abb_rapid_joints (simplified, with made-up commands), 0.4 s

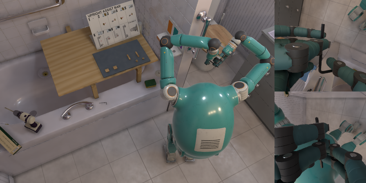R joints 102 77 -26 121 -30 87 -40, 291 -106 1080, -42 60 -69, 40 -56 -73, 0, tips 0 -8 145, 12 7 147, -12 8 146. L joints 145 37 -52 111 -70 99 -117, 315 -79 1084, 22 -24 -95, -59 74 -32, 22, tips 0 20 145, 12 -19 147, -12 -19 147. Torso joints 339. Base. Camera -680 500 2329, 52 -4 -85, -5 -100 2
T_ROB_R: MoveAbsJ [102.2,77.5,-25.7,120.7,-30.0,87.1,-40.1], v10, fine, tool0;
T_ROB_R: g_MoveTo 0.0;
T_ROB_R: Set_thumb [0.0,-7.7,145.1];
T_ROB_R: Set_index [11.5,7.2,146.8];
T_ROB_R: Set_middle [-11.5,8.3,145.8];
T_ROB_L: MoveAbsJ [145.2,36.9,-51.6,111.1,-70.2,98.7,-117.1], v10, fine, tool0;
T_ROB_L: g_MoveTo 22.1;
T_ROB_L: Set_thumb [0.0,20.0,145.4];
T_ROB_L: Set_index [11.5,-19.0,146.6];
T_ROB_L: Set_middle [-11.5,-19.4,146.8];
Set_torso [339.0];
Set_base [0.0,0.0,0.0];

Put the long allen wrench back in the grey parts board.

T_ROB_R: Set_thumb [0.0,19.6,128.6];
T_ROB_R: Set_index [11.5,-18.2,132.3];
T_ROB_R: Set_middle [-11.5,-15.6,132.7];
T_ROB_L: MoveAbsJ [145.2,37.0,-51.6,111.1,-70.2,98.7,-117.1], v10, fine, tool0;
T_ROB_L: g_MoveTo 11.4;
T_ROB_L: Set_thumb [0.0,14.9,145.4];
T_ROB_L: Set_index [11.5,-14.0,146.6];
T_ROB_L: Set_middle [-11.5,-14.4,146.8];
